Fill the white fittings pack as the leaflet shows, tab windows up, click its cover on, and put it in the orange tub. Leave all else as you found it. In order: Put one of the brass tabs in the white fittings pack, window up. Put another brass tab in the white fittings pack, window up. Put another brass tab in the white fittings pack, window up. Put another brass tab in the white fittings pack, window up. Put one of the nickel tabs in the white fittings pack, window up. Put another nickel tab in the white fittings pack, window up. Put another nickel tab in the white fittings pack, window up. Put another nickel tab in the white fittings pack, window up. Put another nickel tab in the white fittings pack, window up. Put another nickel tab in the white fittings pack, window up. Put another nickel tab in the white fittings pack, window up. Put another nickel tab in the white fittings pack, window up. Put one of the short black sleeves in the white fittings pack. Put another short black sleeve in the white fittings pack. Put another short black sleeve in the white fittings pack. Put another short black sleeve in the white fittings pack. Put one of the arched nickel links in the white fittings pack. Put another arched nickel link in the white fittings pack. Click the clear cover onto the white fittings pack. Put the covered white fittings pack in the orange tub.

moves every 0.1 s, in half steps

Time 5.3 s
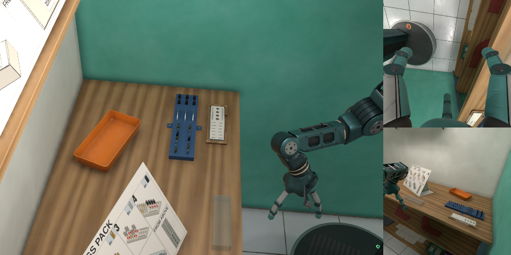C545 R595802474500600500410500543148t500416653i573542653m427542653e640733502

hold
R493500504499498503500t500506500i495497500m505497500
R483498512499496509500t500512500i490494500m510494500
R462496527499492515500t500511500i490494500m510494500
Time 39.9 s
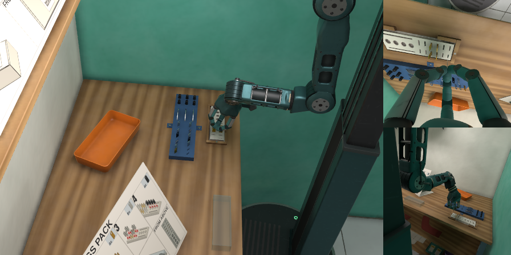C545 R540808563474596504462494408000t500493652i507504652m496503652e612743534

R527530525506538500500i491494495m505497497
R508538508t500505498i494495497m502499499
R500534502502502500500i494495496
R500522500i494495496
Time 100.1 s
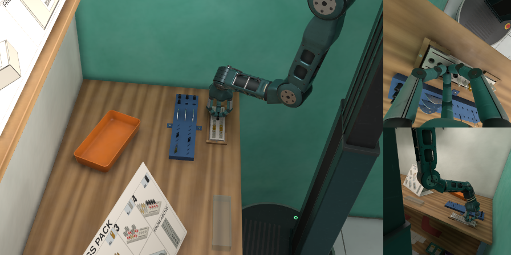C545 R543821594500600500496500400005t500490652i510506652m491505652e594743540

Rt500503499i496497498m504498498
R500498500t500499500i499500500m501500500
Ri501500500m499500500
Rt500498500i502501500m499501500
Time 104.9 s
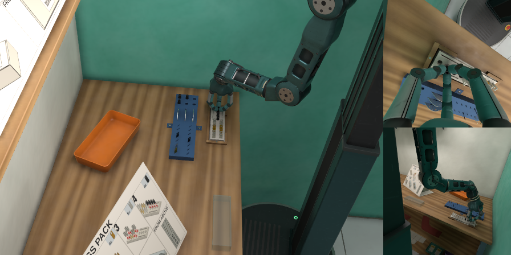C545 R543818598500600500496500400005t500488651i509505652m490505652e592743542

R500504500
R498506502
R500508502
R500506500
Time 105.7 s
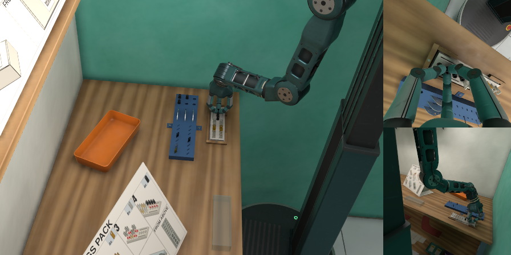C545 R543821598500600500496500400005t500488651i509505652m490505652e592743542

hold
hold
R500498500t500503498i495497497m505496497
Rt500501499i498499499m502499499
R500498500t500499500i501500500m499500500
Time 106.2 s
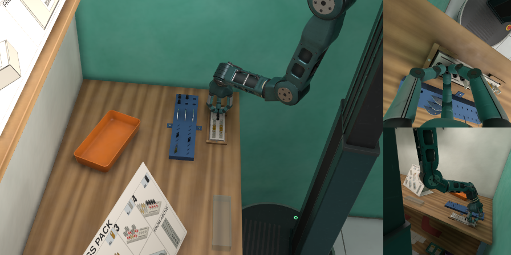C545 R543820598500600500496500400007t500488651i510506652m490506652e592743542

Rt500499500i501501500m499501500
Rt500498500i502501500m498501500
Rt500497500i502501500m498501500
Ri502501500m498501500
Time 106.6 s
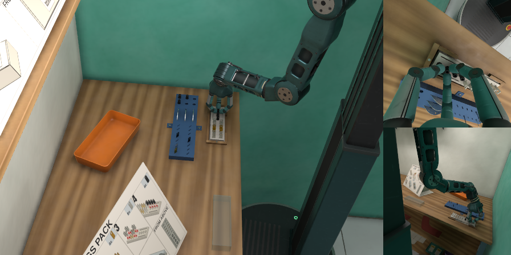C545 R543820598500600500496500400012t500485651i512507652m488507652e592743542

R500498500i503501500m497501500
R500486500t500499501
R496474502t500499501i502501500m498501500
R477462511
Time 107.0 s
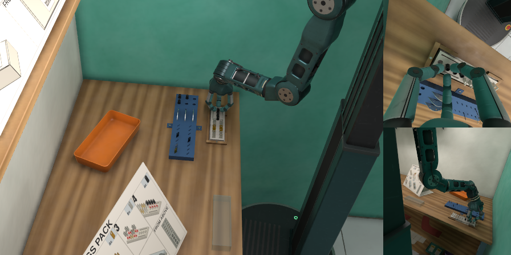C545 R542817599500600500496500400016t500484652i514508652m486508652e592743542

R451458524t500499500
R414470546
R389488562
R383500564
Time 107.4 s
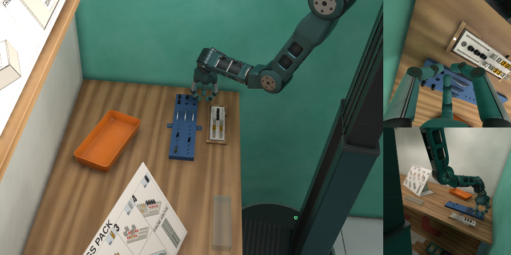C545 R528812607500600500496500400017t500483652i515508652m485508652e579739551

R397506555
R436514533
R469516516
R492514502
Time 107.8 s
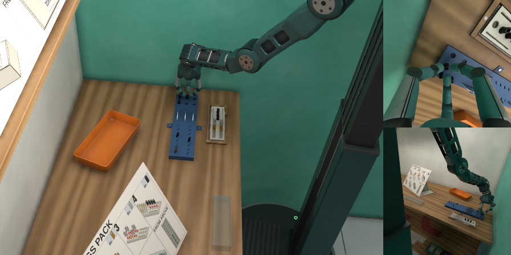C545 R512815615501600500496500400017t500483652i515508652m485509652e561729563

hold
hold
hold
hold
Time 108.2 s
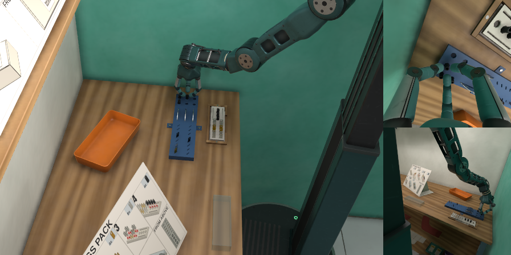C545 R512815615500600500496500400017t500483652i515508652m485509652e560728563

hold
R500508502
R500516502
R500516500
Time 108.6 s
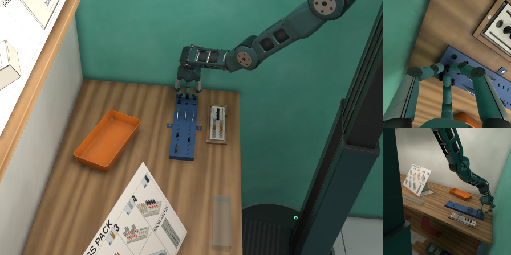C545 R512817615500600500496500400017t500483652i515508652m485509652e559727565

R500512500t500502500i498499500m502499500
R500508500t500504500i496498500m504498500
R500504500t500504500
Rt500504500i496498500m504498500
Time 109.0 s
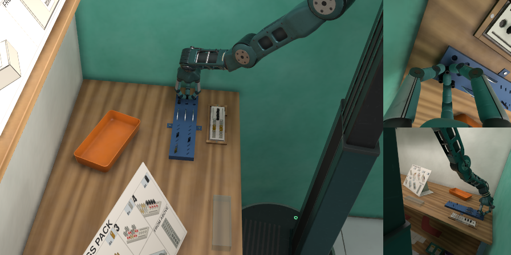C545 R512819615500600500496500400011t500486652i512507652m488507652e557726565

R500500500t500504500i496498500m504498500
Rt500504500i496498500m504498500
Rt500502499i497498498m503498498
R500492500t500504497i493496495m507496495
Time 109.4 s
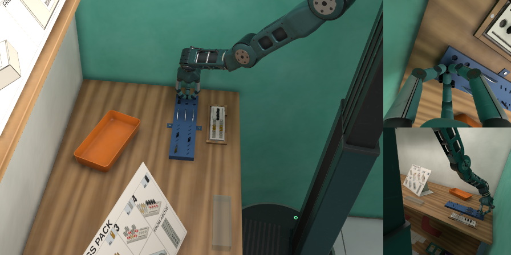C545 R512818615500600500496500400007t500488653i510506653m490506653e557726566

R502480500t500505496i492495494m508495494
R510462498
R526452491i493496496m507496496
R563462475t500505498
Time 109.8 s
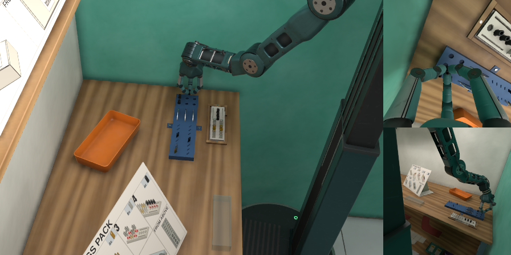C545 R515811614500600500496500400005t500489651i509505651m490506651e564732561

R598480461
R622498454
R628508454
R598526463
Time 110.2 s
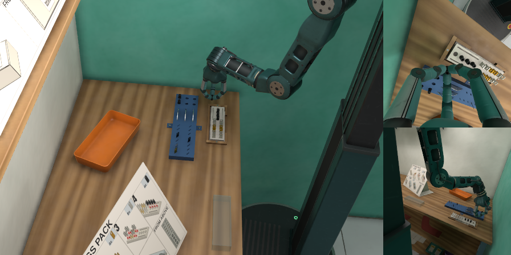C545 R539810605500600500496500400005t500489652i509505651m490505651e586742547

R553542479
R516542493
R502532498
R498516502
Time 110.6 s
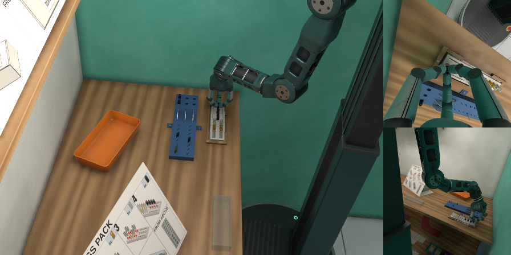C545 R543818603500600500496500400005t500489652i509505651m490506651e591743544

R500506502
hold
hold
R500502498
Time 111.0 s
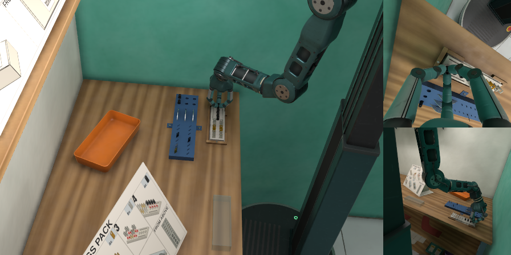C545 R543818604500600500496500400005t500489652i509505651m490506651e590743544

R500506500
R500508500
R500508500
R500508500
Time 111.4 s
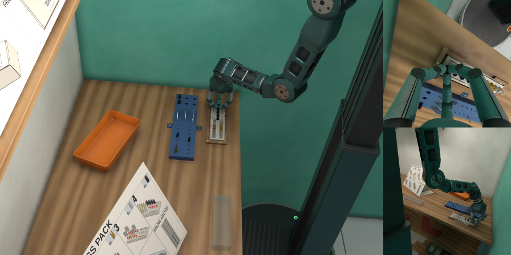C545 R543819604500600500496500400005t500489652i509505651m490506651e590743545

R500510500
hold
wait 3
Rt500504498i495497497m505497497
R502498500t500501499i498499499m502499499
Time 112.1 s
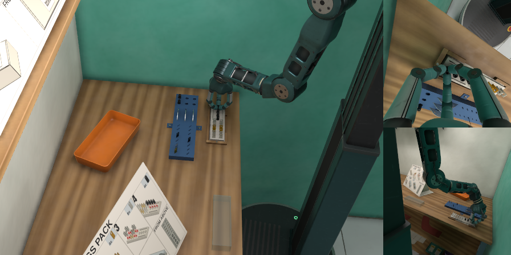C545 R543821604500600500496500400005t500489652i509505651m490506652e590742545

Rt500499500i501500500m499500500
Rt500499500i501501500m499501500
Rt500498500i502501500m498501500
Rt500497500i502501500m498501500
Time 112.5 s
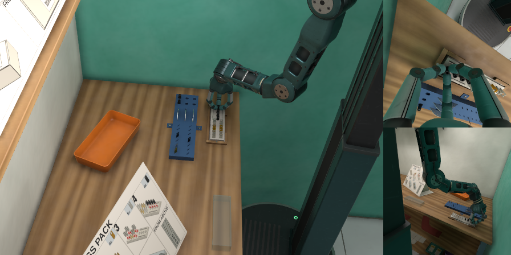C545 R543820604500600500496500400009t500487652i511506652m489506652e590743545

Ri502501500m498501500
R500498500t500499500i501500500m499500500
R500488500i501500500
R498476498500502500500m499500500
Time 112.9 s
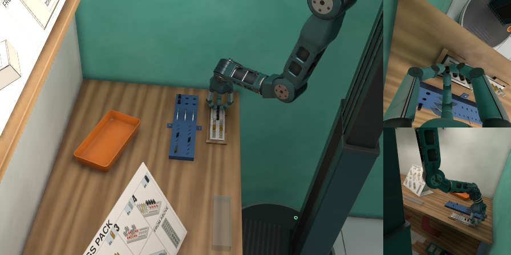C545 R543820604500600500496500400013t500485652i513507652m487507652e590743545

R492464494500512500500t500499501
R477458487500524500500i501501501
R440468469500538500500m499500501
R405484451500546500500
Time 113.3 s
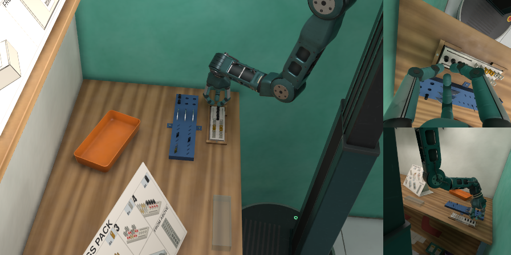C545 R538812600500600500480500402015t500484653i514508652m487508652e587742545

R397498445500548500500
R414506452498542500500
R442514469498536500500
R471516483498528500500
